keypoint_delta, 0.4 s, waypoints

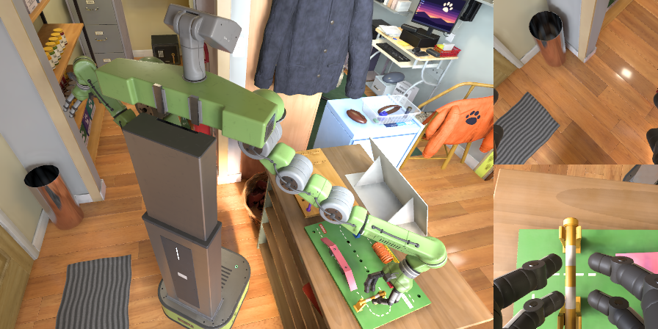R 508 1001 397, -41 90 -16, -37 0 93, 21, tips 18 -19 147, 18 19 147, -18 18 147, -18 -18 146. L -697 778 1127, -41 87 28, 56 0 83, 126, tips 18 74 147, 18 -74 147, -18 -74 147, -18 74 147. Base. Camera 1093, 4 70 71, 100 -6 0

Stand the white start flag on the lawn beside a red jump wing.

R493466556518498478500500479i500500500m500500500r500501500 L500500500 B500500500
